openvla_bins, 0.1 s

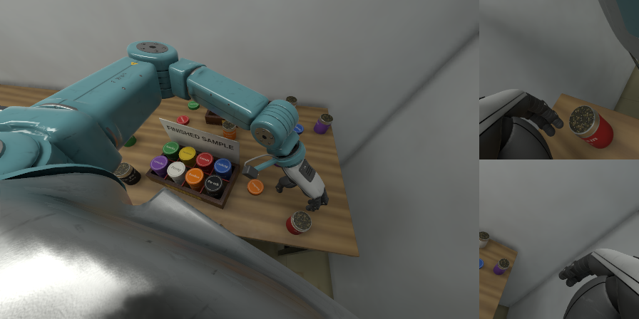R 318 -126 146, 0 55 84, 52 -71 47, 96, tips 15 -12 123, 21 106 124, 4 106 125. L 145 99 418, 0 54 84, -85 -44 29, 67, tips 15 -6 124, 21 -88 125, 4 -88 125. Base. Head 31 57. Camera 509, 0 -55 -84

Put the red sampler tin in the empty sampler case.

128 128 128 128 128 128 255 128 128 128 128 128 128 128 128 128 132 137 122 128 132 134 180 128 128 128 128 128 128 128 128 128 128 128 128 128 128
